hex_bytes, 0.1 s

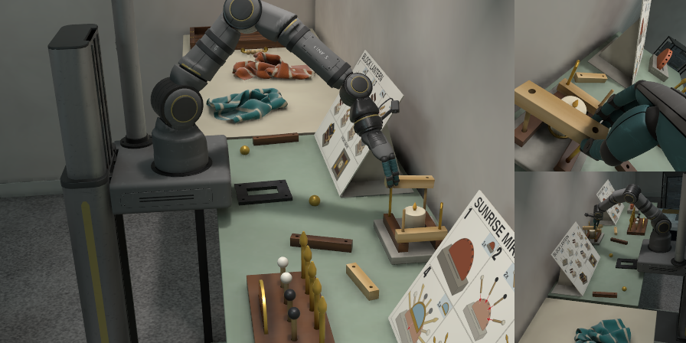R 279 698 1457, 27 96 1, 8 -2 -100, 17, tips 12 24 104, 17 53 105, 3 54 105. Base. Camera 836, -1 42 91, 100 3 0

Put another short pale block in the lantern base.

7D87FA8658018397F6F9B800800800800800800800800800800800800
